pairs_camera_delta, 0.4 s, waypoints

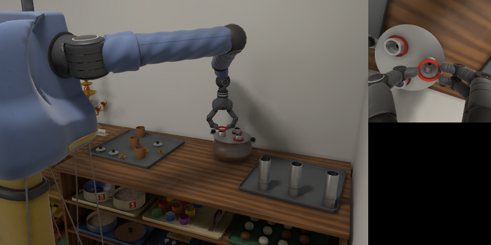R 207 30 1955, 1 94 33, -99 -2 10, 44, tips 0 -36 160, 15 31 160, -15 31 160. Base. Camera 823, -1 -95 -32

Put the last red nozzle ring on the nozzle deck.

position x=-1 y=+9 z=+3 grip=-15 thumb thumb_x=+0 thumb_y=+5 thumb_z=-2 index index_x=+0 index_y=-4 index_z=-1 middle middle_x=+0 middle_y=-3 middle_z=-1 | base forward=+0 left=+0 turn_left=+0.0
